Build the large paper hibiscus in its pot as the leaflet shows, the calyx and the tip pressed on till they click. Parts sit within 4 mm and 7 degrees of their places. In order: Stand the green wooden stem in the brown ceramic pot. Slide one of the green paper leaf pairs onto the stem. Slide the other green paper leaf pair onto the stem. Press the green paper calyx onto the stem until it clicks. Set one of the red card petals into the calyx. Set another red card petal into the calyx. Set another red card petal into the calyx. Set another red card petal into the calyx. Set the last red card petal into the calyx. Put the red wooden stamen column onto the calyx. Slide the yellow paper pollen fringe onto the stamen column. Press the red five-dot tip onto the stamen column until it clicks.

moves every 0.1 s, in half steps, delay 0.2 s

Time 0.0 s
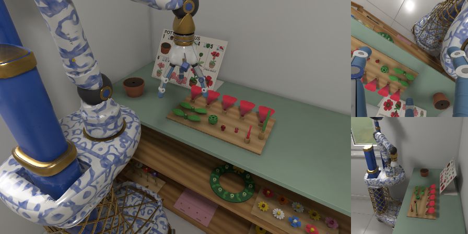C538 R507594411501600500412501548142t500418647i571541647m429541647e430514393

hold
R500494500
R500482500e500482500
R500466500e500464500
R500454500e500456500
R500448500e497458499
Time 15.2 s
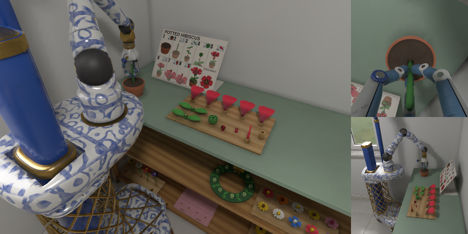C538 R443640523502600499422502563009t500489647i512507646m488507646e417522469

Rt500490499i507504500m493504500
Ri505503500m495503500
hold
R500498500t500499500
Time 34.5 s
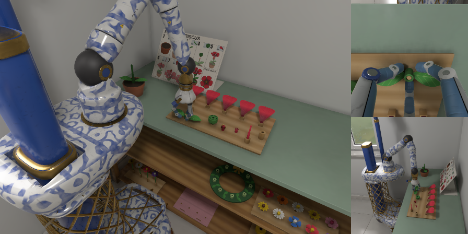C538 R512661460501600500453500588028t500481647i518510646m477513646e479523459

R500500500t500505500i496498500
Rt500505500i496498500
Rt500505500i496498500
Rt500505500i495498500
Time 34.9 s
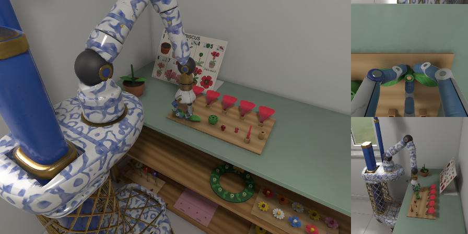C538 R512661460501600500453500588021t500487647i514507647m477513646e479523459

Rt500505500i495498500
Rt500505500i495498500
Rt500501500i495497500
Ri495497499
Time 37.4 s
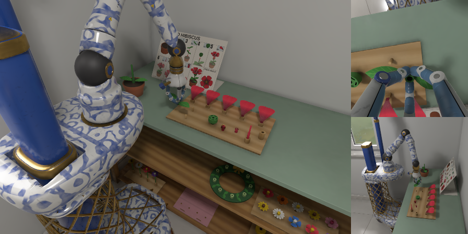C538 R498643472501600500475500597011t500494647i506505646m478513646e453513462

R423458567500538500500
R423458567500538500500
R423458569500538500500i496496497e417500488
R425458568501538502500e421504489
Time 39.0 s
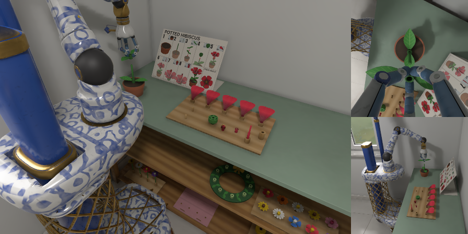C538 R440611523503600501566497575011t500494647i506505646m478513646e401518456

Rm503498499
R500502500
R503516501
R503530501499500503500
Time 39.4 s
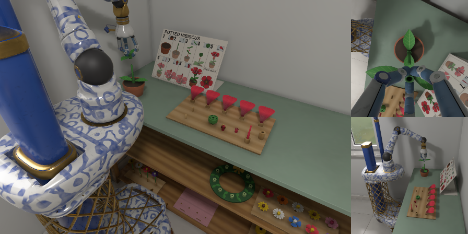C538 R440611523503600501566497575011t500494647i506505646m477513646e401518456

R502534499e498518518
R502530499498500501500
R500522500
R500516500
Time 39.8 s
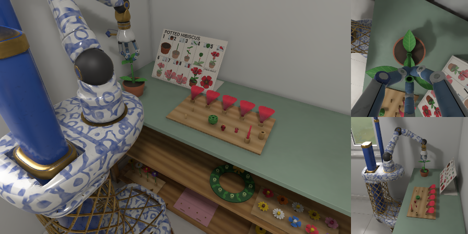C538 R440617523502600500566499575011t500494647i506505646m477513646e401521459

R500520500
R500526500
R500534500
R500542500
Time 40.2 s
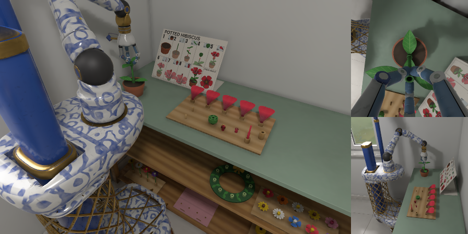C538 R440622523502600500566499575011t500494647i506505646m477513646e400523461

R500552500
R498560501
R500554500e497528520
R500540500e495524515
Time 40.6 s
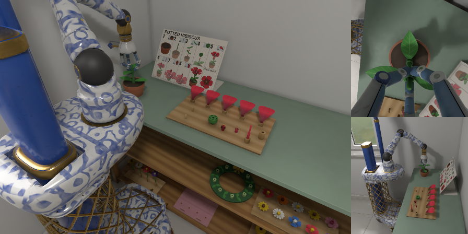C538 R440634523502600499566499575011t500494647i506505646m477513646e400529466

R499522498
hold
hold
hold
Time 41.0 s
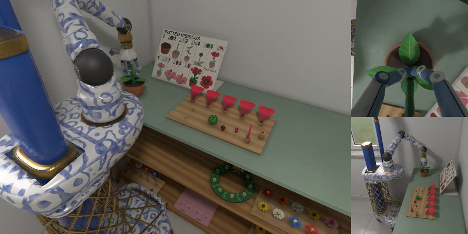C538 R440640523502600500566499575011t500494647i506505646m477513646e400532468

Rt500503498i498497498m503498499
Rt500501500i499499500m501499500
Rt500499500i501500500m499500500
Rt500499500i501501500m499501500
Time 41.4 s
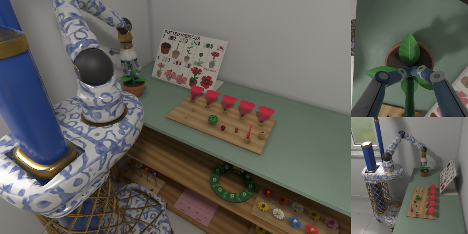C538 R440640523502600500566499575011t500494647i507505646m477513646e400532468

Rt500498500i502501500m498501500
Rt500497500i502501500m498501500
Rt500493500i506503500m495503500
Rt500483500i512506500m490506500
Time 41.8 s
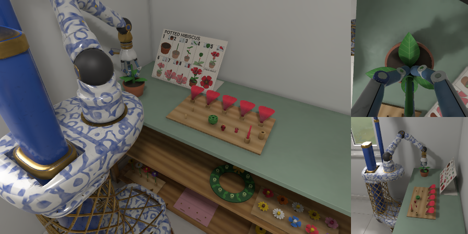C538 R440640523501600500566499575016t500492647i508506647m475514646e400532468

Rt500482500i514507500m489506500
Ri511506500m493504500
Ri507503500m498501500
Rm501499500
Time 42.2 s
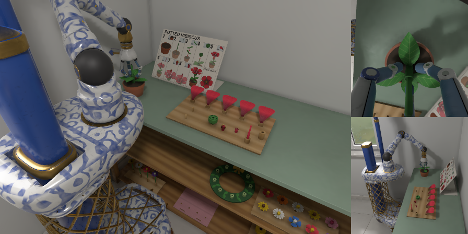C538 R440640523502600500566499575045t500474647i521513646m465520646e400532468

R500498500m503498500
R500488500m504498500
R502474499m504498500
R502456499m504498500
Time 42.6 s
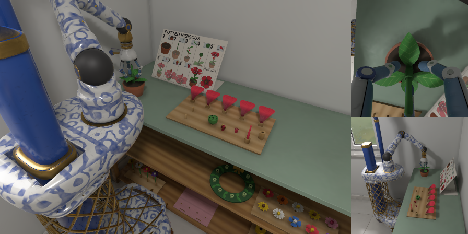C538 R440639523501600500566499575047t500472647i524514646m467519646e400531468

R500442500m504498500
R500432500m504497500
R500428500m504497500e499472475
R500440500m504498500e499480479
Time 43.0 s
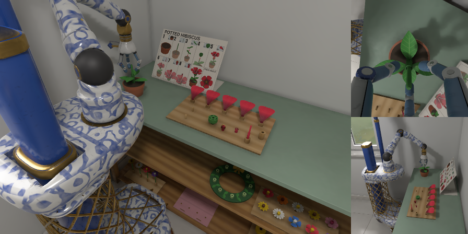C538 R440627523501600500566499575043t500472647i524514646m472516646e401525463

R500460500e501486487
R500480500e502494495
hold
hold
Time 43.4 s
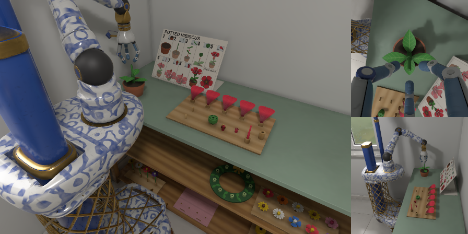C538 R440617523502600500566499575041t500472647i524514646m475514646e401521459

hold
R519498489t500497499i502501500m498501500
R538498475t500492499i507504500m494503500
R557504459t500493500i506504500
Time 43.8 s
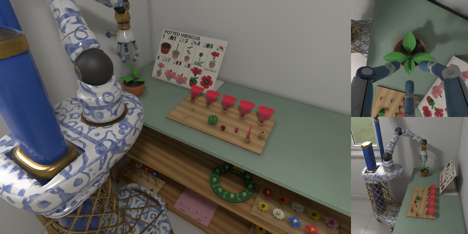C538 R440617523502600500566499575040t500472647i524514646m476514646e401521460

R573512449500498500500e530484502
R584522443e535488508
R588528439500498500500m499501500e544490516
R588530439500496500500e549492518
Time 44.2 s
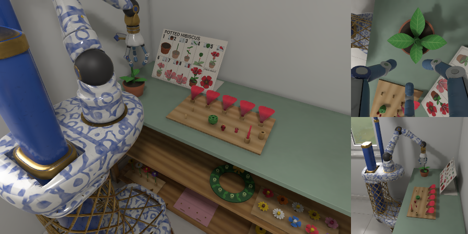C538 R457620512501600500565499576054t500465647i530518646m470517646e408517460

R588530439e554496520
R588530439500498500500e559500521
R590530439500498500500
R588530439499496498500
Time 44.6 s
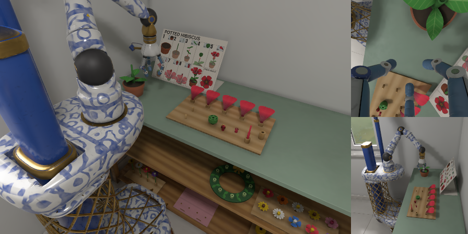C538 R474626500501600500564499577055t500464647i531518646m470518646e417516463

R588530439
R588530439499498498500e574516522
R588530439e575520519
R588530439500498500500e580522515
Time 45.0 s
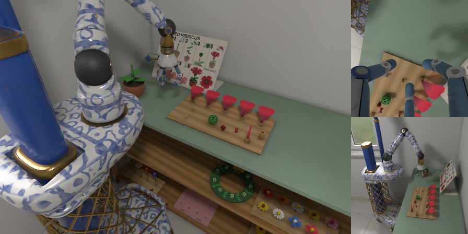C538 R494633487500600500562500579055t500464647i531518646m469518646e433516467

R590530439500498500500
R588530439499496498500
R588530439
R588530439500498500500e586536496
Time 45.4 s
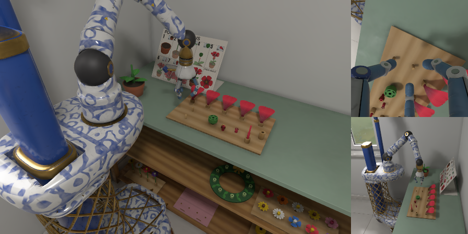C538 R515640473500600500560500580055t500464647i531518646m469518646e452521471

R588530439500498500500e585540492
R582528446e576536487
R572524452501498497500e567532484
R553516463
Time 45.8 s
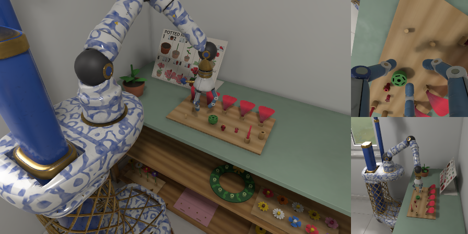C538 R536648458499600500559501581055t500464647i531518646m469518646e476531469

R535510474
R519506487
hold
hold
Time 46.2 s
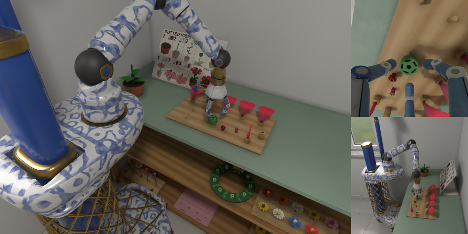C538 R545651452500600500558500582055t500464647i531518646m469518646e483535466

hold
R498516501500498500500
R499532503
R501534502
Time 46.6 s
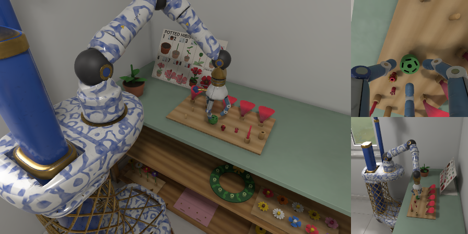C538 R545652452500600500558500582055t500464647i531518646m469518646e485536466

R500528500
R500516500
hold
hold
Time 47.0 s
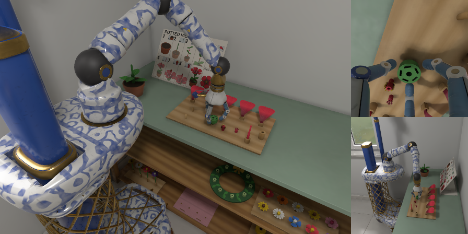C538 R545658453500600500557500582055t500464647i531518646m469518646e487540466

Rt500503500i498498500m502499500
Rt500505500i496497500m504497500
Rt500505500
Rt500505500i496498500m504497500
Rt500505500i496498500m504498500
R500500500498500501500t500505500i496498500m504498500
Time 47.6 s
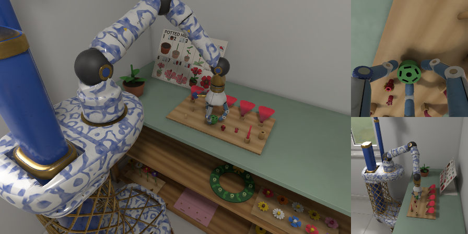C538 R545658453500600500557500582047t500469647i528516646m472516646e487539466

Rt500501500i496498500m500500501
Rt500503499i498499499m503498499
Rt500508497i492495497m510494496
Rt500511496i489493495m513492494
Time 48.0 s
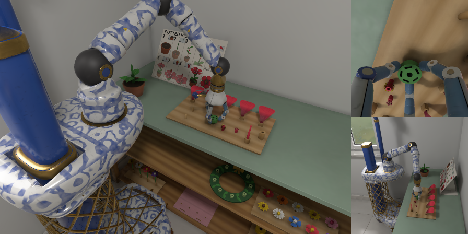C538 R545658453500600499557501582041t500472647i524514647m474515647e487540467

Rm512493495
R500494500
R500488500i489494496
R500482500
